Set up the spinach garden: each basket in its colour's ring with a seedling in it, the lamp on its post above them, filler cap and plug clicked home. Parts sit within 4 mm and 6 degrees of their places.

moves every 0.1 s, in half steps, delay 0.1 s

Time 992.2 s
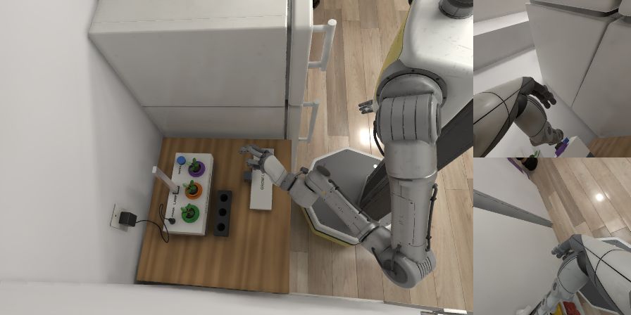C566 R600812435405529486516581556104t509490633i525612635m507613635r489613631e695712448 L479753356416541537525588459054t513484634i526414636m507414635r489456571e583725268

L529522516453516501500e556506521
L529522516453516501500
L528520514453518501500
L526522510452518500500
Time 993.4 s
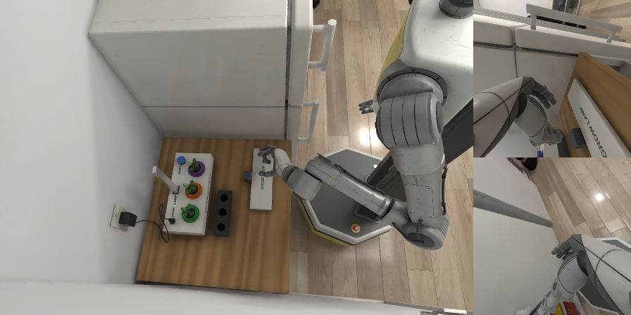C566 R600812436405529486516581556104t509490633i525612635m507613635r489613631e695712448 L490771355427568509497510401054t513484634i526414636m507414635r489456571e604735292

L480516471484506497500
L488510484
L494504492
L499500499499500499500
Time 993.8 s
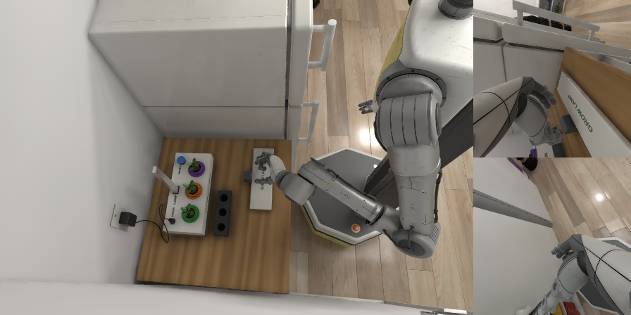C566 R600812435405529486516581556104t509490633i525612635m507613635r489613631e695712448 L487775350429570505493500400054t513484634i526414636m507414635r489456571e597735287

hold
hold
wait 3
L497500500
L496500502
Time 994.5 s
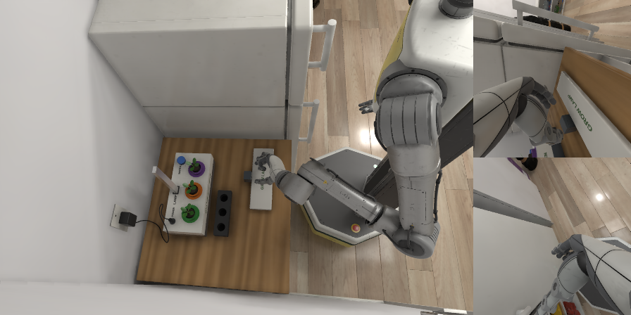C566 R600812435405529486516581556104t509490633i525612635m507613635r489613631e695712448 L487775350430571505493500400054t513484634i526414636m507414635r489456571e596735287

hold
hold
hold
L484516499
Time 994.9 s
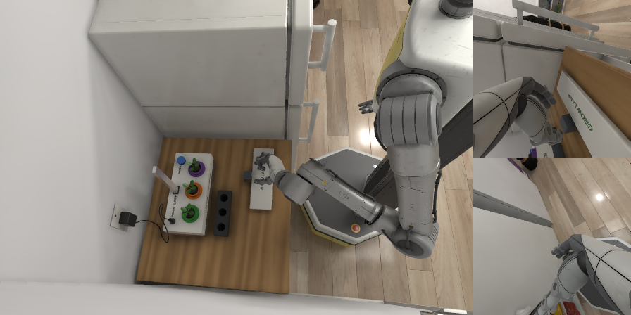C566 R600812435405529486516581556104t509490633i525612635m507613635r489613631e695712448 L486775350430571505493500400054t513484634i526414636m507414635r489456571e596735287

L469530502
L458540502
L459540503t500498500i500502500m500502500e465514512
L466534502t500495500
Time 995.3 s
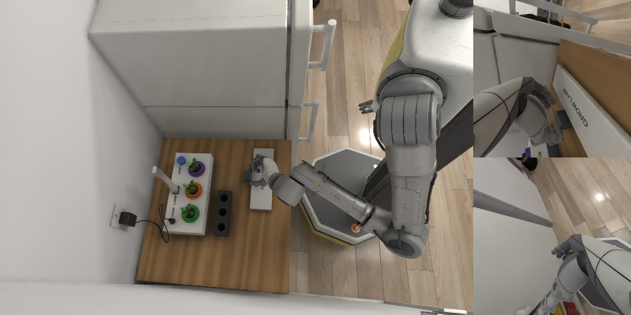C566 R600812435405529486516581556104t509490633i525612635m507613635r489613631e695712448 L480781350430571505493500400054t513484634i526414636m507414635r489456571e591737287

L476524503t501488499i499505500m500505499r500500498
L487512502t500499500i500501500m500501500r500500501
Lt499503500r500500501
hold
